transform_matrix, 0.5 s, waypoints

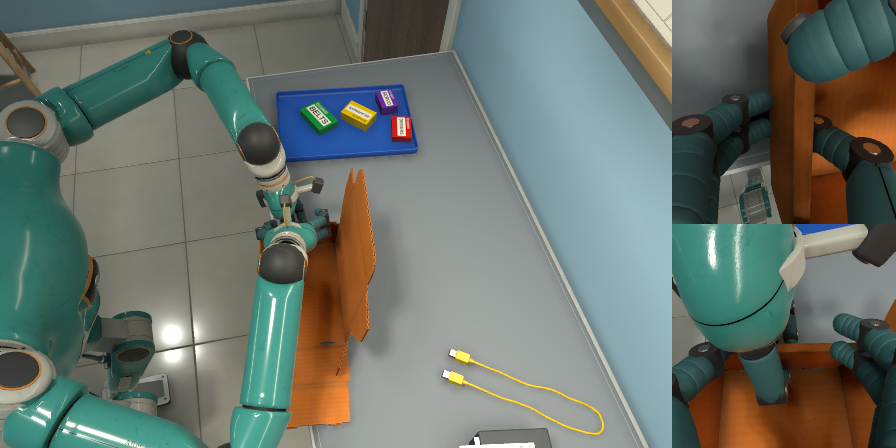R 535 43 87, 19 75 -63, 98 -14 13, 72, tips 0 -46 145, 12 44 147, -12 44 147. L 539 45 24, 21 -27 -94, -18 -95 24, 9, tips 0 10 144, 12 -16 148, -12 -16 147. Base. Camera 466 -567 991, 13 54 -83, 98 -21 1
right matrix: -0.006 0.981 0.194 0.535 0.645 -0.144 0.750 0.043 0.764 0.130 -0.632 0.087; gripper: 0.072; thumb: 0.000 -0.046 0.145; index: 0.012 0.044 0.147; middle: -0.012 0.044 0.147
left matrix: 0.961 -0.177 0.213 0.539 -0.115 -0.955 -0.274 0.045 0.252 0.239 -0.938 0.024; gripper: 0.009; thumb: 0.000 0.010 0.144; index: 0.012 -0.016 0.148; middle: -0.012 -0.016 0.147
base: 0.000 0.000 0.000

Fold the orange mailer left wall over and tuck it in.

right matrix: -0.022 0.980 0.198 0.537 0.672 -0.132 0.728 0.043 0.740 0.149 -0.656 0.059; gripper: 0.075; thumb: 0.000 -0.047 0.146; middle: -0.012 0.046 0.148
left matrix: 0.961 -0.179 0.211 0.539 -0.117 -0.954 -0.277 0.045 0.251 0.242 -0.937 0.025; gripper: 0.000; thumb: 0.000 0.008 0.144; index: 0.012 -0.011 0.147; middle: -0.012 -0.013 0.146
base: 0.000 0.001 0.000
